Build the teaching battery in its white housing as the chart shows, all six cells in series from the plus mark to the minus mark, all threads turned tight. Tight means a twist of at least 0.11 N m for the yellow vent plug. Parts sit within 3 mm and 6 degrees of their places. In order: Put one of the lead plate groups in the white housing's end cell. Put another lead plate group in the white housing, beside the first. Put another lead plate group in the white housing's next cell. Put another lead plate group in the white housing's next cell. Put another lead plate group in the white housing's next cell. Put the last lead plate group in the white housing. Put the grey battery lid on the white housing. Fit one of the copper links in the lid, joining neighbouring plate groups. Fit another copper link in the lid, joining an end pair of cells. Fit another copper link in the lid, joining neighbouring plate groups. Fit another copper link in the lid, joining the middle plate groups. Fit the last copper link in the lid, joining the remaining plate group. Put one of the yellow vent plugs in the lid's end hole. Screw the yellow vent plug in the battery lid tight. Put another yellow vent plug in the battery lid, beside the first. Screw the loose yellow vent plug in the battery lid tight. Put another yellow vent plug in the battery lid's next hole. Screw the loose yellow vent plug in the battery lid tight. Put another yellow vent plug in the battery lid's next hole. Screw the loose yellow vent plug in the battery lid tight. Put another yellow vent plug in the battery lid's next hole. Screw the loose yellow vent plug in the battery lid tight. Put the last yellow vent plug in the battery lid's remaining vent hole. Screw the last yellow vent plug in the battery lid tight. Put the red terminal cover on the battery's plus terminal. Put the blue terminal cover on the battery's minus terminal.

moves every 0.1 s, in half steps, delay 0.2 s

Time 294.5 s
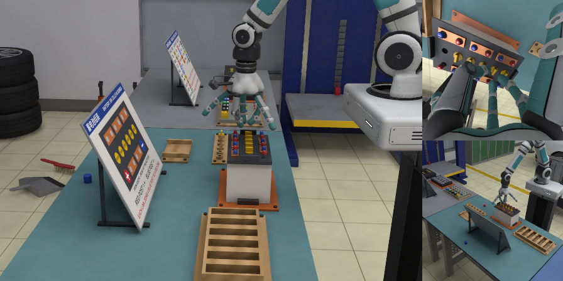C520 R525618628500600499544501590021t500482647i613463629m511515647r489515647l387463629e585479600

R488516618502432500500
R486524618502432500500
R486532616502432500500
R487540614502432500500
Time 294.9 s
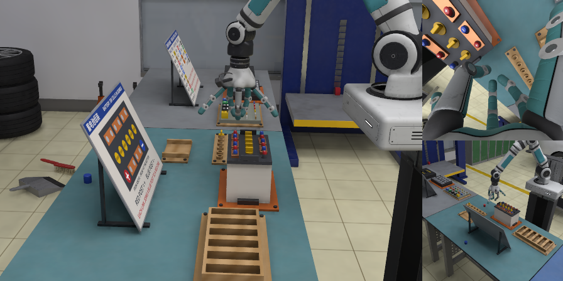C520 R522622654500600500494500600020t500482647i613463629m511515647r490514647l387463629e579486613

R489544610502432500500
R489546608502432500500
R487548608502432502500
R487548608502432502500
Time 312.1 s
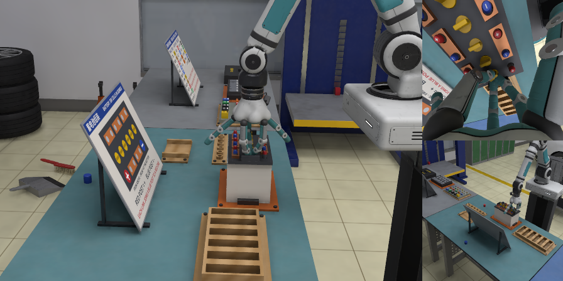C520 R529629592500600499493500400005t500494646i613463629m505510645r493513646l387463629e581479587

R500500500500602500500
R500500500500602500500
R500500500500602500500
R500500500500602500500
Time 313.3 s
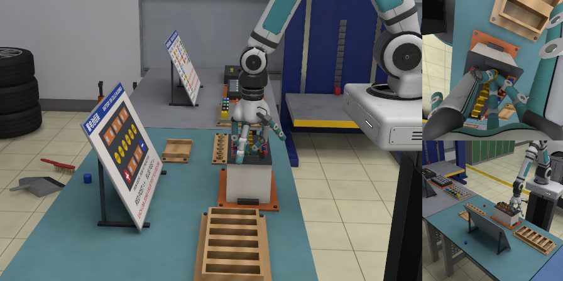C520 R529629591500600500432500573005t500494646i613463629m505510645r493513646l387463629e581479587

R500500502500602500500
R500500502500602502500
R502502504500600502500
R502500504500600500500
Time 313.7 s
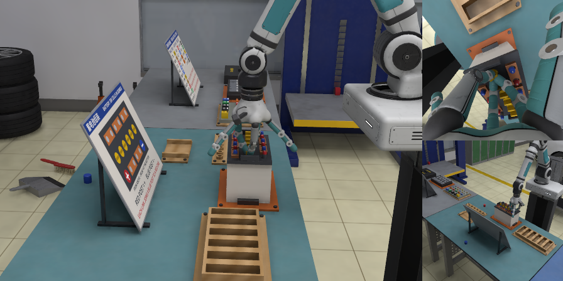C520 R528629591500600500503500600005t500494646i613463629m505510645r493513646l387463629e581479587

R502500504500602498500
R502502504500602500500
R504500502500602500500
R504500502500602500500
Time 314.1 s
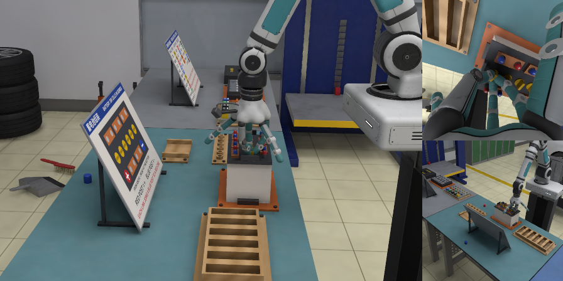C520 R528629591500600500571500570005t500494646i613463629m505510645r493513646l387463629e580479587

R502502502500586500500
R502500502500546500500
R504500502500514500500
hold
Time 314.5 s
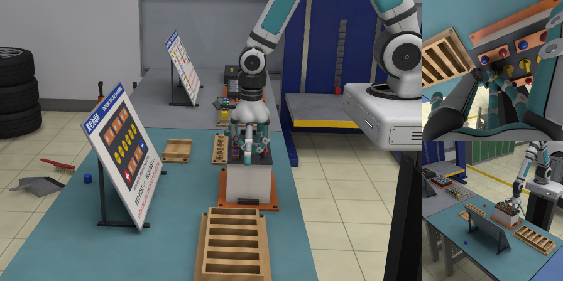C520 R528629591500600500599500511005t500495646i613463629m505510645r493513646l387463629e580479587

hold
Rt500512492m495491494r501495497
R504498500t500504497m498497498r500498499
Rt500499500m501500500r500501500
hold
Rm500501500r499501500
R502498502t500500499m500501500
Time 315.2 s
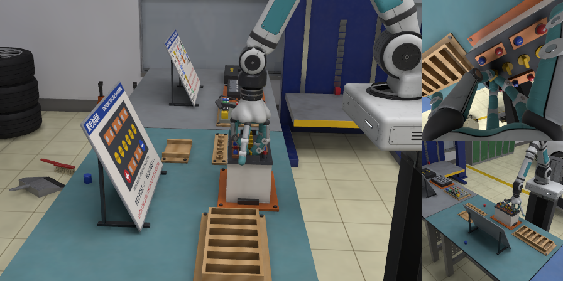C520 R528629591500600500600500508009t500492646i613463629m506511646r492514647l387463629e581479587

R502492502t500498500m502503500r498502500
R502484502500492500500t500492500m504505500r497503500
R502482502500456500500t500490500m504504501r498502500
R502486502500418500500t500493500m503501501r499500500
R502492500500400500500m501499501r500498500
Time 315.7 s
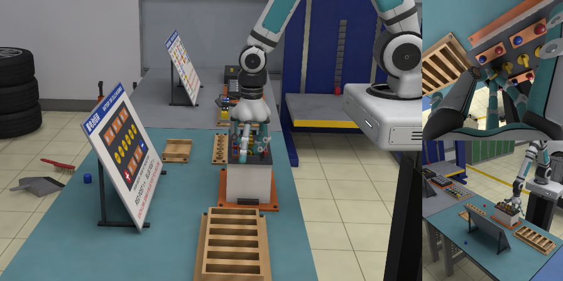C520 R528627591500600500599500515017t500487646i613463629m508514646r490517647l387463629e583478587

R500496500500396500500
R500498502500396500500r501498500
R502498502500396500500
R502498502498396500500r500499500
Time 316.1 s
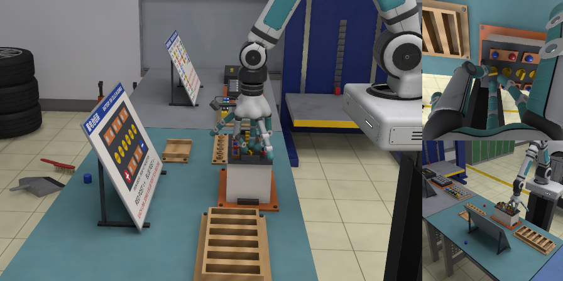C520 R528626591500600501562499578020t500482646i613463629m510514647r489515647l387463629e584478587

R502500502498396500500
R502500502500398500500
R504498502500398500500
R502498502500396500500
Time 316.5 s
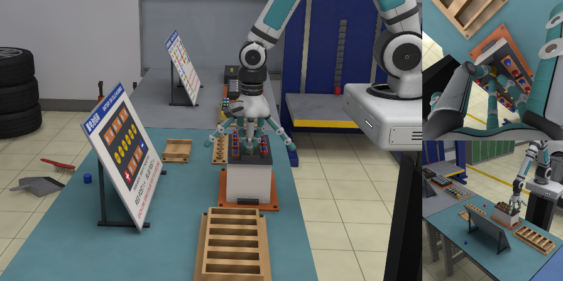C520 R528626591500600500488500599019t500482646i613463629m510514647r489514647l387463629e583478587

R502498502500396500500
R502498500500396500500
R502498500500396500500
R502500502500396500500
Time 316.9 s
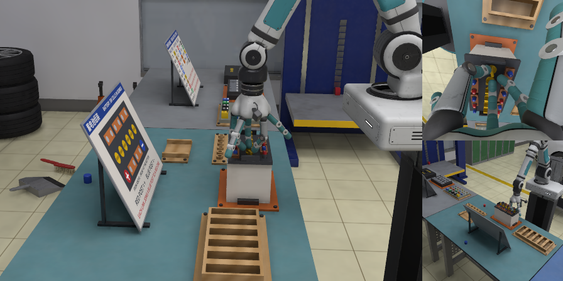C520 R528626591500600500421500562019t500482646i613463629m510514647r489514647l387463629e584478587

R502500502500398500500
R502504502500398500500
R502508500500404500500
R502514500500440500500
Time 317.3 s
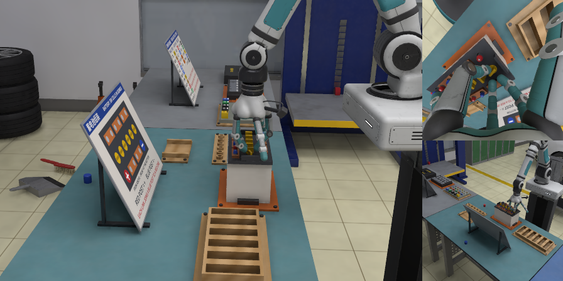C520 R528626591500600500401500488019t500482646i613463629m510514647r489514647l387463629e583478587

R504516502500478500500
R504512502m502501501
Rm503503502
Rm505504502
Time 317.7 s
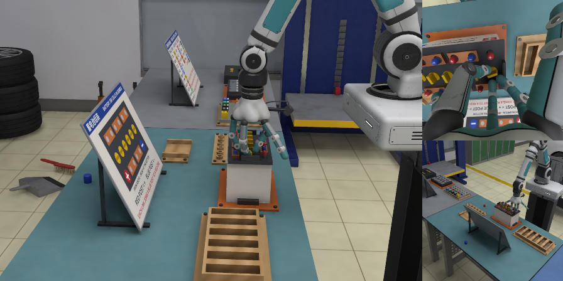C520 R529629591500600500412500452017t500482646i613463629m507512645r489514647l387463629e581479587

Rm506505503
Rt500509500m500498501r504495500
Rt500513497m497494499r506492496
Rt500515495m497492498r507491495
Rt500518491m496491496r507490494
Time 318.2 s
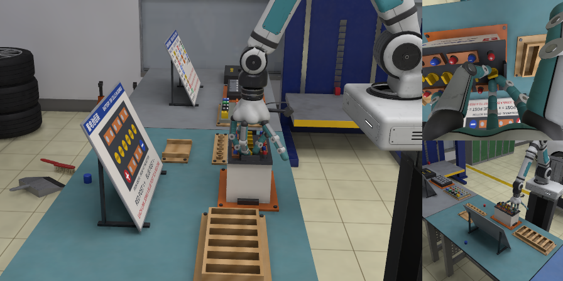C520 R529629591500600500412500453011t500487646i613463629m506511645r491512647l387463629e581479587

Rt500518490m496491495r507492494
Rt500519489r508491494
Rt500519488m496490495r508491493
Rr508490493
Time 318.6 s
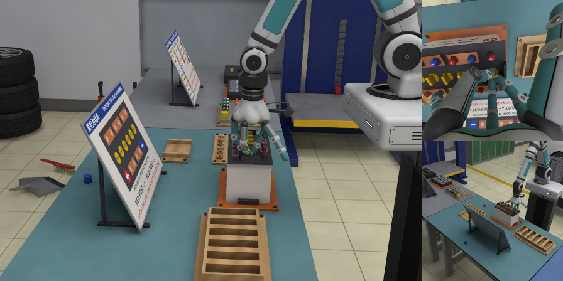C520 R529629591500600500412500453004t500492646i613463629m506510646r493508645l387463629e581479587

hold
hold
R500500500500546500500
R502500500500590500500
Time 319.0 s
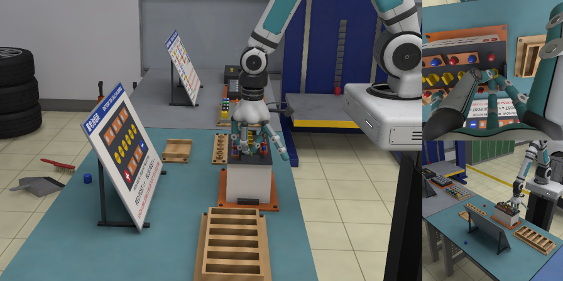C520 R529629591500600500412500453004t500493646i613463629m506510646r494509645l387463629e581479587

R502500500500604500500
R502500500500606500500
R502500500500606500500
R500500498500606502500
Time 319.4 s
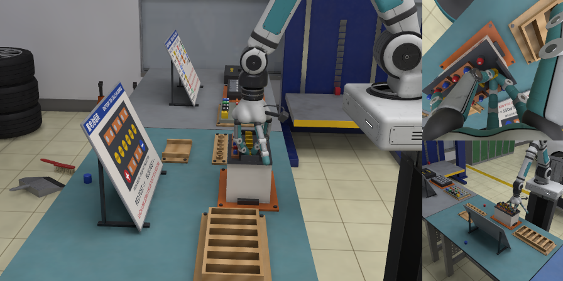C520 R529629591500600500403500523004t500493646i613463629m508509646r495510645l387463629e581479587

R500500498500606502500
R500500500500604500500
R500500500498604500500
R498500502500606502500
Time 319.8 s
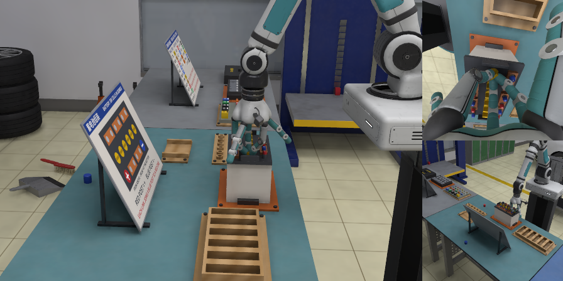C520 R529629591500600501449500586004t500493646i613463629m508509646r495510646l387463629e581479587

R498500502500606502500
R498500502500604500500
R498500502500604500500
R498500502500606500500
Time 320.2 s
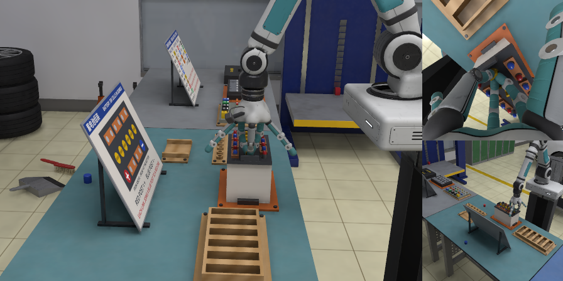C520 R529629591500600500526500597005t500493646i613463629m510507646r499512645l387463629e581479587

R498500504500606502500
R498500506500578502500m491494495r499484494
R498500506500536502500m490495495r497484494
Rt500517489m490496496r496484495
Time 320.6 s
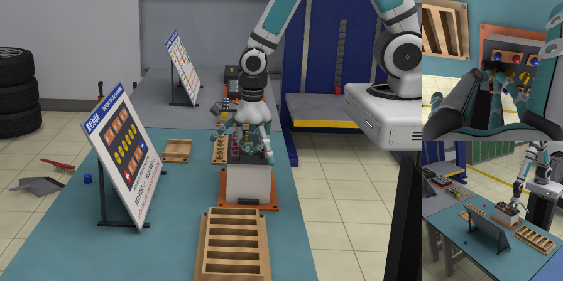C520 R529630590500600500583500556007t500494646i613463629m512505646r503515645l387463629e580479587

Rt500516489r495485495
R500500506500500500500t500515490m492495496r496486495
Rt500508496m495498498r498493498
R498498506t500500499m501500500r499500500
Rt500499500m501501500r499500500
Rr498500500
Rt500500499m500502500r498500500
R498498506t500499500m500502500r498501500
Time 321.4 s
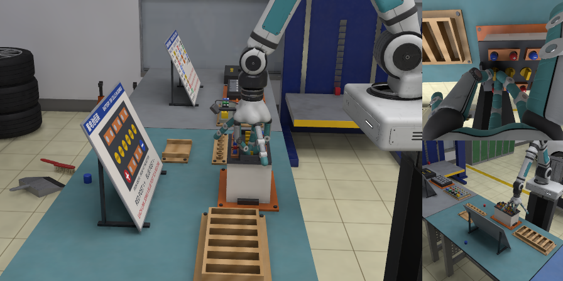C520 R529629591500600500585500553011t500492646i613463629m514506646r504517645l387463629e580479587

R498484506t500494500m501505500r495503500
R498462506t500487500m502509500r488505501
R501450520500494500500t500483499m503512500r483506501
R509450542500484500500t500485500m504513501r485506502
R512462574500472500500t500490500m505512501r489506501
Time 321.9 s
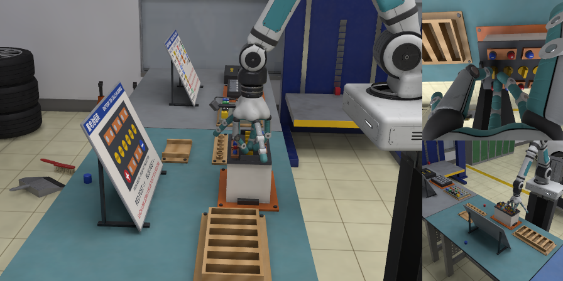C520 R528624592500600500585500553022t500482646i613463629m514512646r495520645l387463629e586477587

R515482600500464500500t500495501
R515498614500458500500m501504500r497502500
R514502618502456500500r499500500
R514500618502456498500
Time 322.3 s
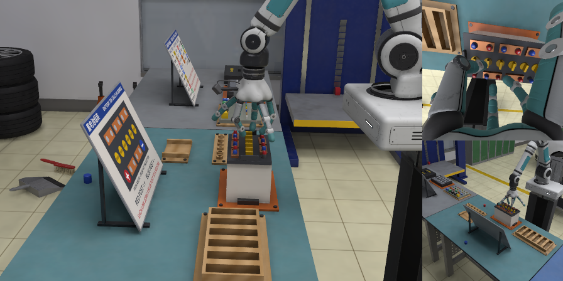C520 R531618609500600499571501571046t500469647i613463629m519525647r482526646l387463629e591475593

R514498618502456498500
R516502619502456500500
R516508617502454500500
R517518615502454500500
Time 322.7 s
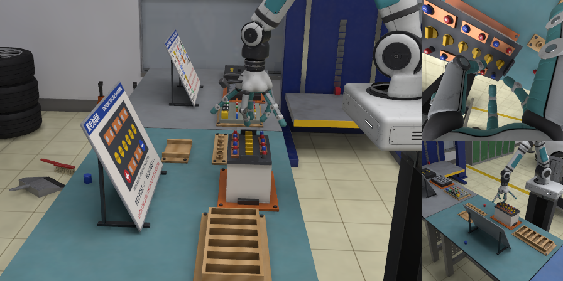C520 R533618634500600499544500590047t500469647i613463629m519525646r481526646l387463629e589478603

R515532612502452500500
R513548606502452500500
R513562598502452500500
R511574588502454500500
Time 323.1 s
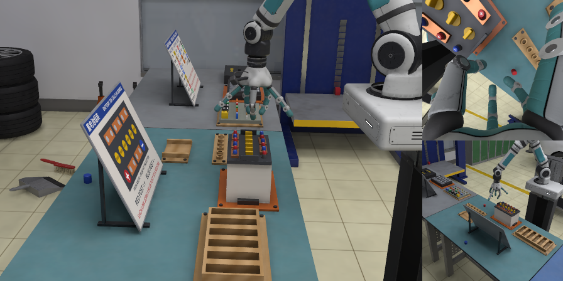C520 R536623659500600499510501600047t500469647i613463629m519525646r481526646l387463629e585485617

R512584580502454500500
R510586574502456500500
R508584568502460500500
R508570554502466500500
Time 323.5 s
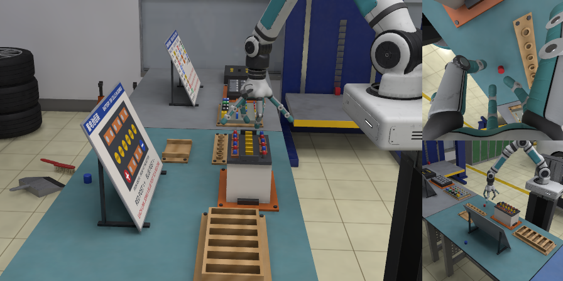C520 R539640678500600499475501597047t500469647i613463629m519525646r481526646l387463629e578498634

R507552540502474500500
R505530522502484500500
hold
hold
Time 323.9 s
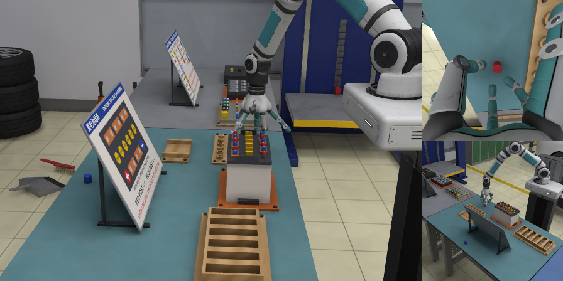C520 R540654690500600499454501589047t500469647i613463629m519525646r481526646l387463629e576509642

R500498498
hold
R500502498t500503500m499499500r501499500
R492516498t500506500m497496500r503496500
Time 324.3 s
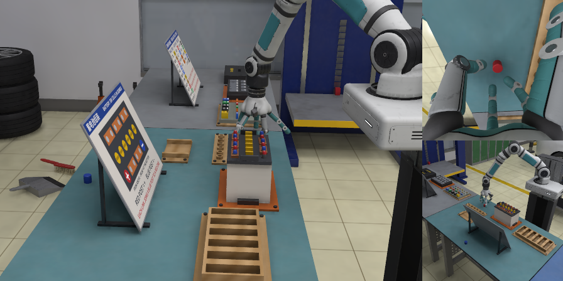C520 R540655690500600500453500588047t500469647i613463629m519525646r481526646l387463629e576509643

R484530500t500509500m495493500r505493500
R486534500t500510500m494491500r506492500
R494528498t500506500m493491500r507491500
R500516498t500506500m497496500r503496500
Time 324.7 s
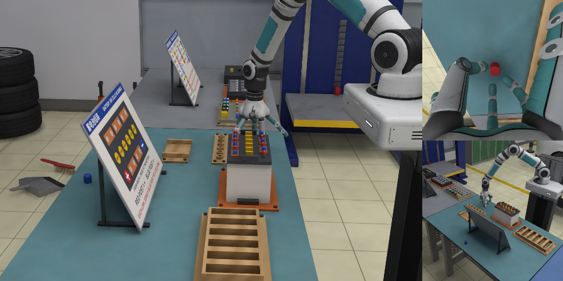C520 R537659690501600500453500588034t500476647i613463629m515521647r485521647l387463629e573514644

Rt500505500m497495500r503496500
R502498498t500504498m498497498r502497498l500500501
Rt500509494i496501504m495493495r505493495l504501504
Rt500513491i494502505m492489492r508489492l506502505
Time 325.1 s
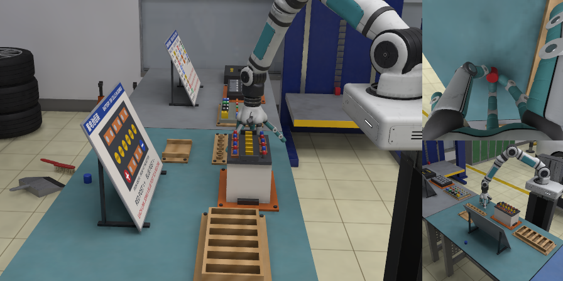C520 R537663690500600500453500588021t500482648i613463629m511515647r489516647l387463629e572516645

Rt500512493i494502505m493491494r506491494l508502507
Rt500514492i494502505m492490493r507490494l507502506
R502492498i494502505m492489493l505502504
R502468494i494502505
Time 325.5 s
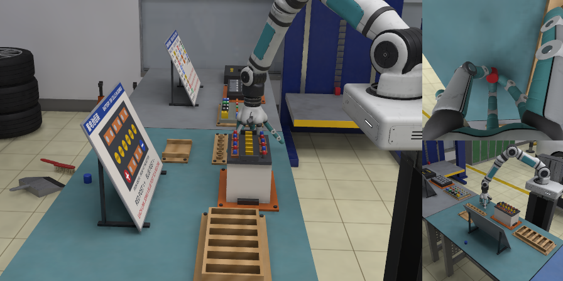C520 R537663690500600500453500588018t500483646i607465634m510514646r490514646l395466636e572516645

R500440486i494502504l503501502
R501418466i494502504
R504406446i494502504
R504402436i494502503l502501501
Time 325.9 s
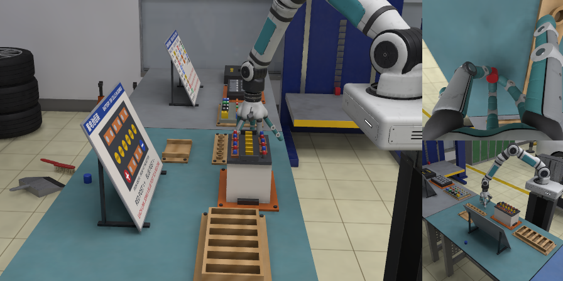C520 R537654688500600500453500588018t500483646i600468640m510514646r490514646l400467640e575507640

R502402434i496501502l503501502
R502404432i497501501l504501502
R502406428500496500500i496501502l504501502
R504414418498490500500
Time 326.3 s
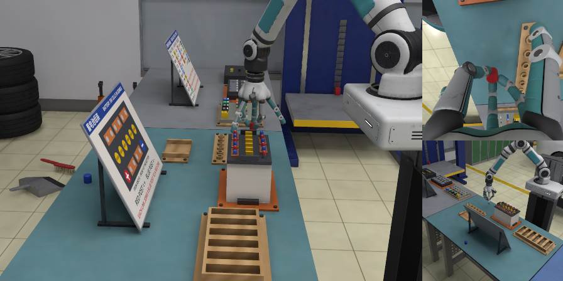C520 R537633675500600501453500588018t500483646i593470643m510514646r490514646l402468641e582490624

R505426410498482500500l503501502
R503444400498472500500l503501502
R501462390498464500500
R504480384498458498500
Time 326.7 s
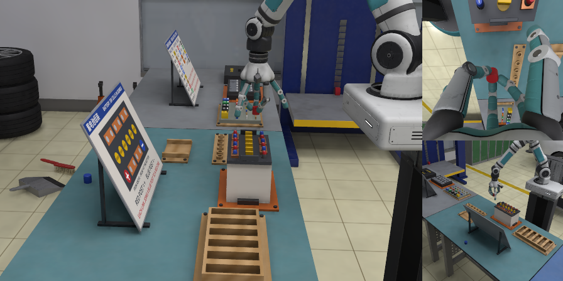C520 R538616656499600501444499583018t500483646i590471645m510514646r490514646l406469643e592478608

R504494384498452498500r508489493l500500499
R504506384498450500500
R502512384498450500500l501500500
R502516384498448500500l502501501
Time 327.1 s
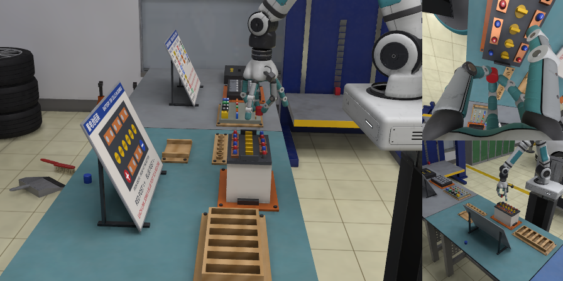C520 R538612631500600501420500560018t500483646i590471645m510514646r490514646l409470644e597474596

R503522386498448500500
R503526392498452500500
R503526402498456502500
R502520424498464502500
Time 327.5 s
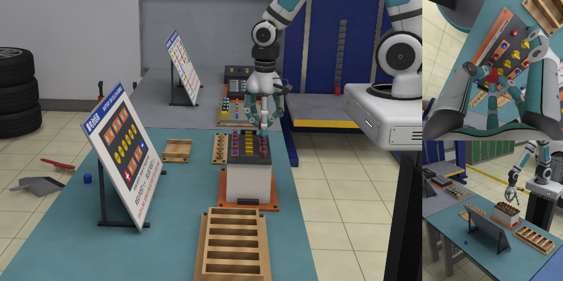C520 R539616606500600501404500526018t500483646i590471645m510514646r490514646l410471645e598473589

R502514450498476500500
R499508476498488500500
hold
hold
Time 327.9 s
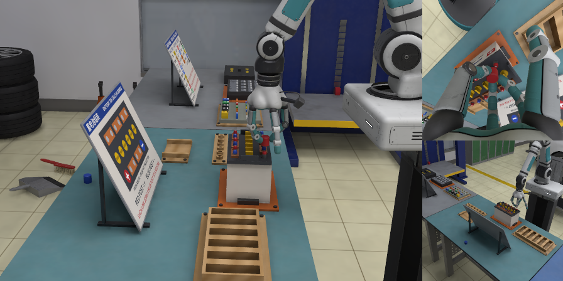C520 R539621591500600501400500504018t500483646i590471645m510514646r490514646l410471645e595473586

R502500502498500500500
R502508500
R502518500
R500522502
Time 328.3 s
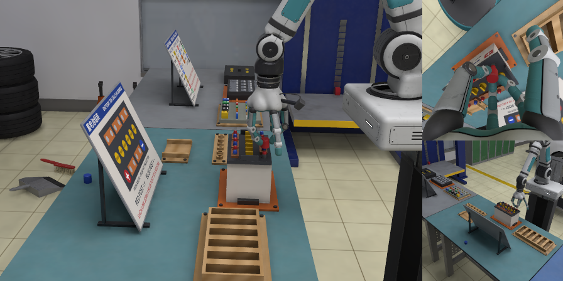C520 R539621591500600500400500503018t500483646i590471645m510514646r490514646l410471645e594474586

R500522502
R502524502
R502524502
R502516502
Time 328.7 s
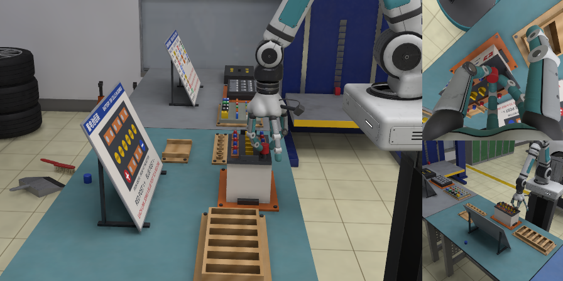C520 R539626591500600500400500503018t500483646i590471645m510514646r490514646l410471645e589476587

hold
hold
Rt500507496m496494497r503495497
R502500502t500499500m500499500r500499500
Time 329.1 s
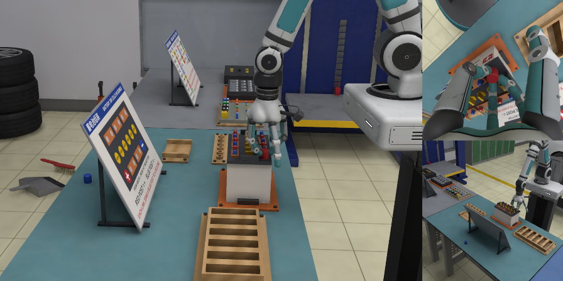C520 R539629591500600500400500503018t500483646i590471645m510514646r490514645l410471645e587476587

Rm500501500r500501500
Rm500501500r500501500
Rt500500499m500501500r499501500
Rt500499500m501501500
Rt500495500i502500499m503504500r497504500l498500499
R502494500t500490500i512496493m506508499r495507500l488496493
R502474500t500489500i516495490m507509500r493509500l487496492
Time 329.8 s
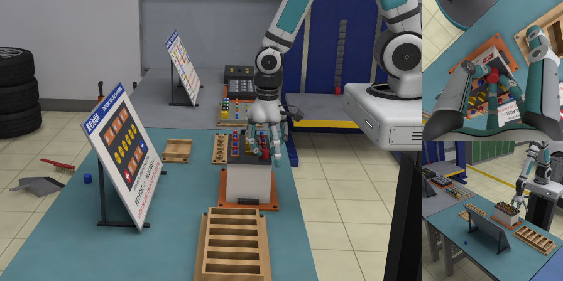C520 R539629591500600500400500503025t500480646i590471645m512516646r488516646l410471645e587477587

R498452500500506500500i515495490l487496492
R476444495500532500500t500497501i512496491r497504501l489496492
R452446489500560500500i508497493l491497493
R436460484500578500500l493498494
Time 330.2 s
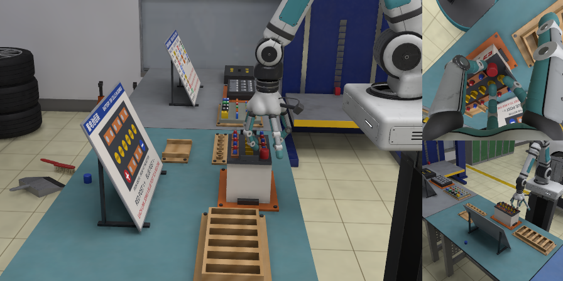C520 R536620590500600500401500514046t500469646i608465634m518525646r482525646l394466635e594474586

R427474482500590500500
R423482482500594500500l498499498
R425482482500596500500i503500498l499499499
R427480482500596502500
